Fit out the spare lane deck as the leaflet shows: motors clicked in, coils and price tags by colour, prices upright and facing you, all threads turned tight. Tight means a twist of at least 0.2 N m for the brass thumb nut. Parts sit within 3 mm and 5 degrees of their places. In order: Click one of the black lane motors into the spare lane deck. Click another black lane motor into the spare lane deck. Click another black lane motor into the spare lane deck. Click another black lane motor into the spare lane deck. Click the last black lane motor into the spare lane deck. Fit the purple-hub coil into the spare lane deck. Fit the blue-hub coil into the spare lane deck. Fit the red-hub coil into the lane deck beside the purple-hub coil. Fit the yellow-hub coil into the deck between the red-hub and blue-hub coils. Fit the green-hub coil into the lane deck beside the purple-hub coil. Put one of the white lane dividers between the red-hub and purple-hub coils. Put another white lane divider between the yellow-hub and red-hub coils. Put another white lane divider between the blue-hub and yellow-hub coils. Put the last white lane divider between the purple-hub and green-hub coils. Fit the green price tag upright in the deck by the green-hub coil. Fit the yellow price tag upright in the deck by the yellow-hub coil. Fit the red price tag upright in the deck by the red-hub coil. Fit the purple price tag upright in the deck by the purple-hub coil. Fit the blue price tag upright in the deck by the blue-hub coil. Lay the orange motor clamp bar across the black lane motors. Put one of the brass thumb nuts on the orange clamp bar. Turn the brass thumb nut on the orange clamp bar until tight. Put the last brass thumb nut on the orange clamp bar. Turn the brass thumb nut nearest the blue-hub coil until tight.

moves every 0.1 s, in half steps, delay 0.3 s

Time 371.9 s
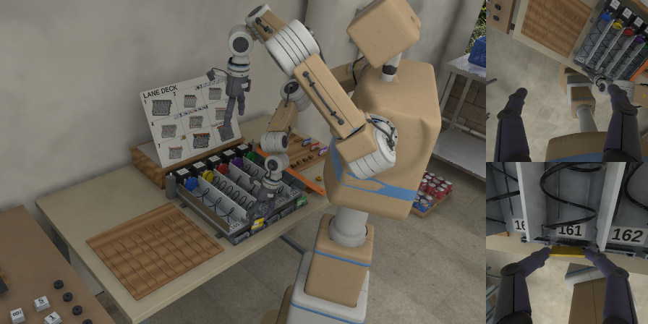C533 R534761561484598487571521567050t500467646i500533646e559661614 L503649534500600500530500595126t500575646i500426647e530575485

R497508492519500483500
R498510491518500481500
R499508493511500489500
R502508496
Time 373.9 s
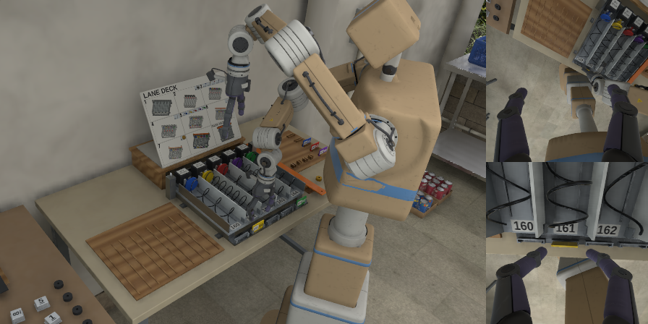C533 R535748564497600501573501568063t500459646i500539647e554652609 L503649533500600500530500595126t500575646i500426647e530575485

R531492625
R533496628
R535498630
R537498623
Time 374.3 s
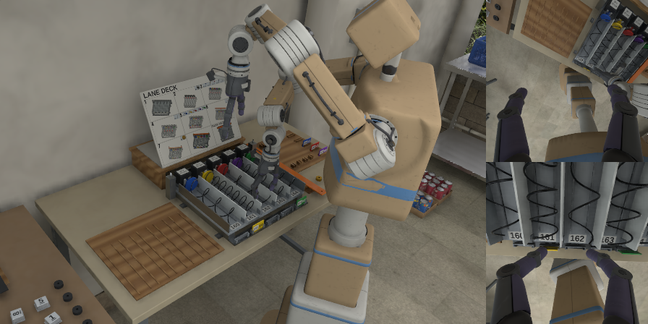C533 R540740586498600501573501568063t500460646i500539647e558647630 L503649534500600500530500595126t500575646i500426647e530575485

R541498625e574476592
R544498625e580474584
R546498621e585476574
R550498618
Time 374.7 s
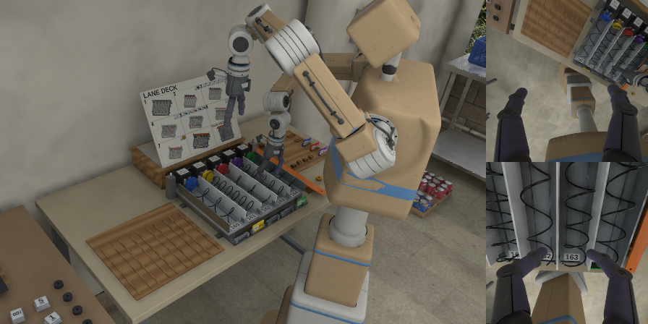C533 R546740610498600501573501568063t500460646i500539647e573643651 L503649534500600500530500595126t500575646i500426647e530575485

R555498617
R558498617
R561504615499500498500
R564510612
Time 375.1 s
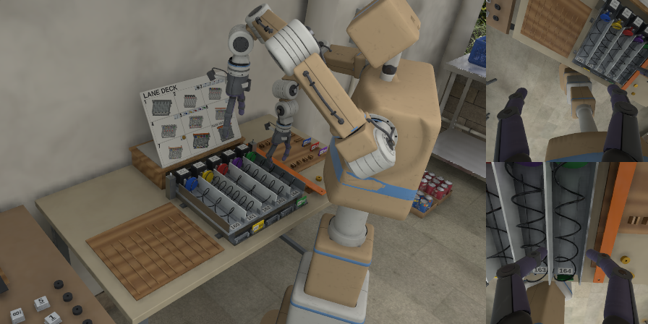C533 R555741635498600501573501568063t500460646i500539647e592638665 L503649534500600500530500595126t500575646i500426647e530576485

R568514607
R570516607
R572518603
R575518604
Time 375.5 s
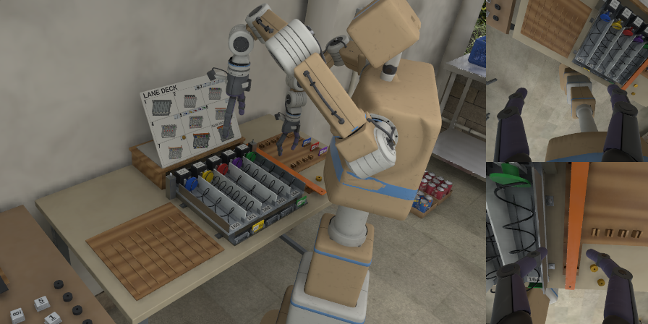C533 R570743662499600500573501568063t500460646i500539647e610636671 L503649534500600500530500595126t500575646i500426647e530576485

R578516601
R580516600
R580518597
R580518597
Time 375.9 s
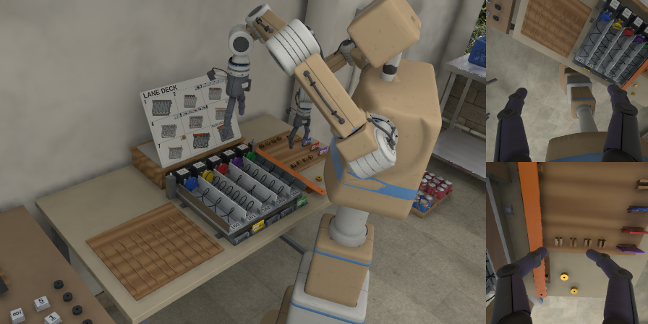C533 R583747681499600499573501568063t500460646i500539647e621636672 L503649534500600500530500595126t500575646i500426647e530576484

R570518585
R557520567
R537528542
R519532518
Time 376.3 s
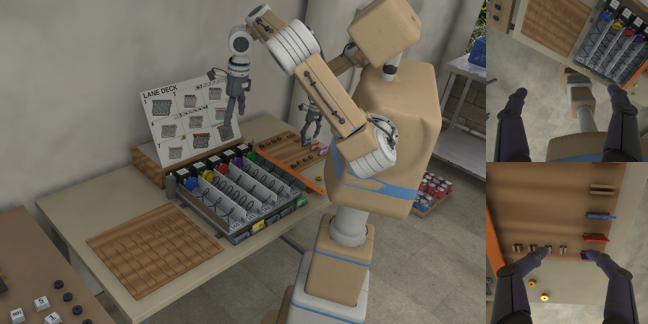C533 R599751701499600499573501568063t500460646i500539647e623639672 L503649534500600500530500595126t500575646i500426647e530576484

R506522505502502499500
hold
hold
hold
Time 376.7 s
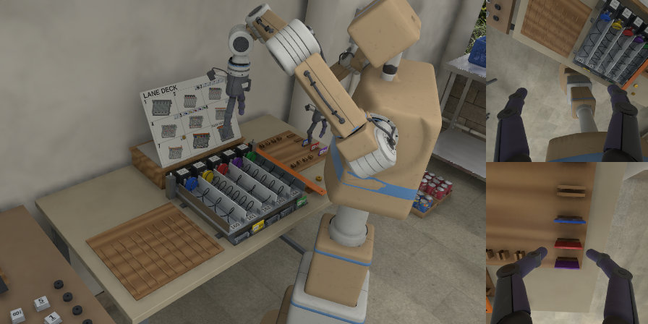C533 R606758709499600499573501568063t500460646i500539647e619647670 L503649534500600500530500595126t500575646i500426647e530576484

hold
R501496494
R499494493
hold
hold
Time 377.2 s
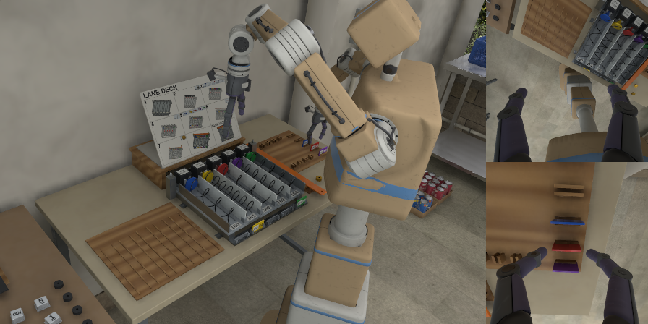C533 R606758710500600500573500568063t500460646i500539647e618647670 L503649534500600500530500595126t500575646i500426647e530576484

hold
R505500494
R508504494
R506512495
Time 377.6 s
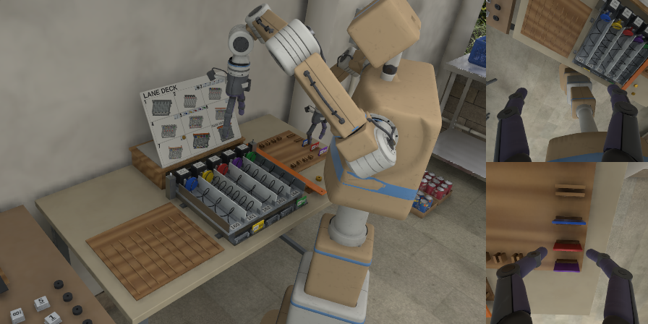C533 R606758709500600500573500568063t500460646i500539647e619647670 L503649534500600500530500595126t500575646i500426647e530576484

R505520496
R502522496
R502518496
R499508496
